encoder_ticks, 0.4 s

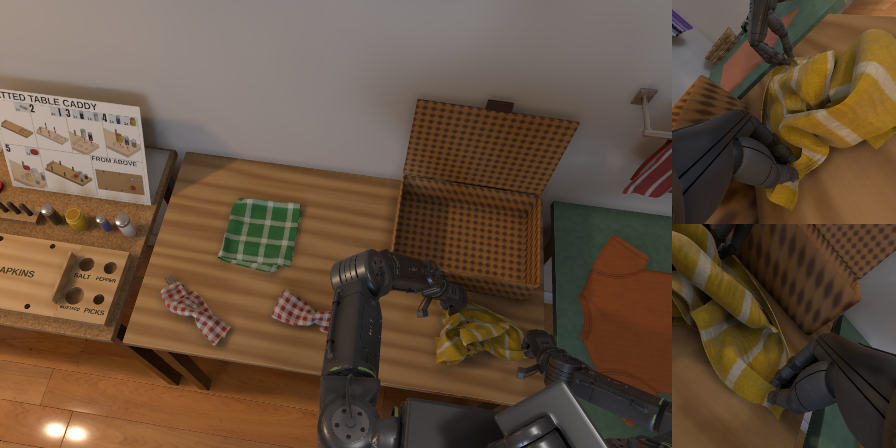R joints 30 57 -82 110 0 -49 80, 397 -216 15, 0 -1 -100, 99 12 0, 0, tips 13 30 105, 19 42 105, 5 43 106, -11 38 102, -23 39 92. L joints 78 6 -141 66 -1 16 81, 476 -16 14, 1 0 -100, -5 100 0, 0, tips 11 -31 105, 18 -42 105, 1 -42 106, -11 -38 103, -24 -40 92. Torso joints 827. Base. Camera -29 219 1420, 45 6 -89, 15 -99 1
2392,2697,1109,3299,2049,1493,2960,0,13,30,105,19,42,105,5,43,106,-11,38,102,-23,39,92,2932,2116,442,2796,2035,2231,2968,0,11,-31,105,18,-42,105,1,-42,106,-11,-38,103,-24,-40,92,827,0,0,2048

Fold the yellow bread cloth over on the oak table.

2501,2763,1062,3383,2170,1545,2809,0,16,60,91,16,28,99,4,34,102,-11,38,102,-23,39,92,3011,2156,450,2910,1958,2205,3060,0,16,-62,91,16,-25,97,4,-33,101,-11,-39,102,-23,-41,92,827,0,0,2048
